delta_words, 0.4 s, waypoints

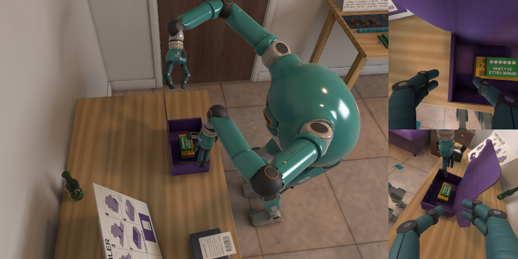R -43 930 959, 5 66 -75, -86 -35 -37, 32, tips 0 -25 145, 12 23 147, -12 24 147. L 42 1065 693, -27 95 -14, -15 11 98, 65, tips 0 47 146, 12 -35 147, -12 -37 147. Base. Camera 1172, 2 79 62, 100 -3 0

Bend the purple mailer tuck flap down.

R left 21 up 18 near 19 tipnear 22 cw 12 tipright 14 close 1t500501500i500499500m500499500 L right 0 close 25t500483500i500509500m500510500 B500500500
